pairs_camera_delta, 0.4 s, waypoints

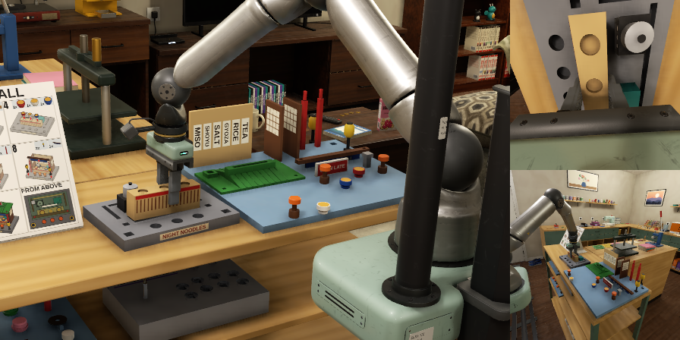R -175 50 1677, -6 94 34, -57 -31 76, 33. Base. Camera 701, 4 -94 -35

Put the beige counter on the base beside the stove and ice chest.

position x=+2 y=+3 z=+2 grip=-10 | base forward=+0 left=+0 turn_left=+0.0
